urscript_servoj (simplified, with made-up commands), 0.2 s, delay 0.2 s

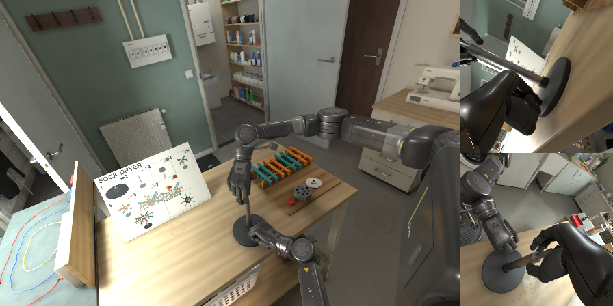R joints 83 28 -82 72 116 -76 -66, 496 -70 198, 0 0 -100, -27 96 0, 25, tips 16 27 124, 24 67 125, 6 67 126, -10 40 66, -21 39 59. L joints 14 6 -58 95 -51 -59 45, 458 -31 20, 63 22 -74, -75 42 -52, 0, tips 21 -44 80, 17 -51 125, 6 -43 75, -10 -40 66, -22 -38 60. Torso joints 385. Base. Camera 168 351 758, 55 -62 -56, -81 -57 -15
right: servoj([1.4491, 0.4903, -1.4324, 1.2598, 2.0278, -1.3207, -1.1499])
right: rq_move(188)
right: set_thumb([0.016, 0.027, 0.124])
right: set_index([0.024, 0.067, 0.125])
right: set_middle([0.006, 0.067, 0.126])
right: set_ring([-0.010, 0.040, 0.066])
right: set_little([-0.021, 0.039, 0.059])
left: servoj([0.2447, 0.1044, -1.0158, 1.6513, -0.8913, -1.0267, 0.7791])
left: rq_move(255)
left: set_thumb([0.021, -0.044, 0.080])
left: set_index([0.017, -0.051, 0.125])
left: set_middle([0.006, -0.043, 0.075])
left: set_ring([-0.010, -0.040, 0.066])
left: set_little([-0.022, -0.038, 0.060])
set_torso([0.385])
set_base([0.000, 0.000, 0.0000])

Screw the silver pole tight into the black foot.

right: servoj([1.4497, 0.5099, -1.4359, 1.2938, 2.0104, -1.2785, -1.0761])
right: rq_move(213)
right: set_thumb([0.015, 0.031, 0.124])
right: set_index([0.024, 0.062, 0.125])
right: set_middle([0.006, 0.061, 0.126])
left: servoj([0.2444, 0.1059, -1.0146, 1.6340, -0.8841, -1.0241, 0.7830])
left: set_thumb([0.021, -0.045, 0.080])
left: set_index([0.017, -0.049, 0.124])
left: set_middle([0.006, -0.043, 0.076])
set_base([0.000, 0.000, -0.0002])
